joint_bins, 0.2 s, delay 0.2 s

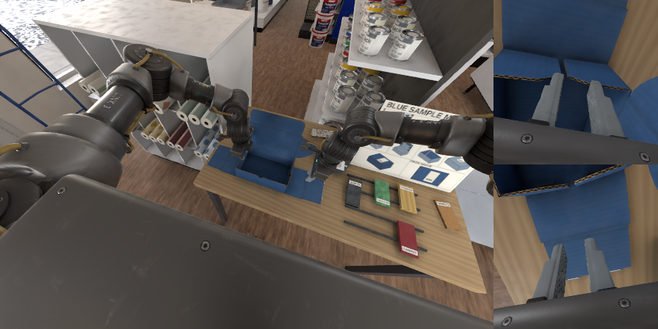R joints 88 21 -111 101 -62 -5 82, 489 -124 99, 1 12 -99, 100 -6 0, 22. L joints 87 23 -114 100 -62 -18 72, 524 172 78, 19 -1 -98, 98 -6 19, 28. Torso joints 825. Base. Camera 110 20 687, 51 17 -85, 31 -95 0

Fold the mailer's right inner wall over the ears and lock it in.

121 137 121 120 129 122 117 50 128 128 128 128 128 128 128 73 128 128 128 128
